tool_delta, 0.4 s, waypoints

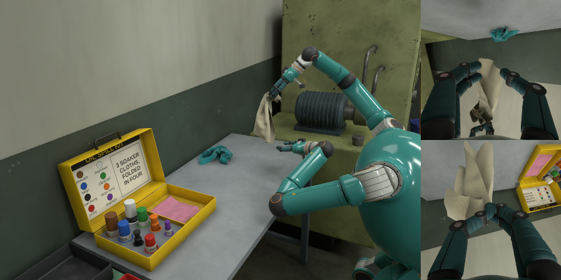R 269 382 1498, -65 75 11, -40 -22 -89, 0, tips 0 -3 144, 12 -2 144, -12 4 147. L 302 610 1412, -55 25 80, -83 -8 -55, 32, tips 0 25 146, 12 -24 146, -12 -24 146. Base. Camera 1643, -2 37 93, 100 6 0

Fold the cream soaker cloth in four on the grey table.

R490506510500500500500t500527481i500482489m500473484 L493486515496493492499t500499500i500500500m500501500
